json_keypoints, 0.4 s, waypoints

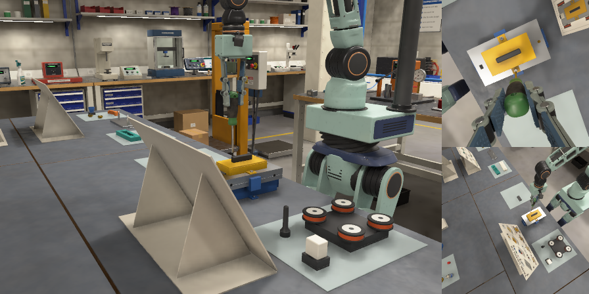R 412 -92 279, 0 0 -100, 99 -15 0, 31. Base. Camera 1078 878 442, -52 -81 -26, -84 54 0
{"arm": {"points": [412.2, -92.4, 399.5, 386.7, -88.5, 279.6, 436.9, -96.3, 279.4]}, "base": [0.0, 0.0, 0.000]}

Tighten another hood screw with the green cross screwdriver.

{"arm": {"points": [408.1, -91.9, 399.8, 399.0, -96.7, 279.9, 416.8, -87.5, 279.8]}}
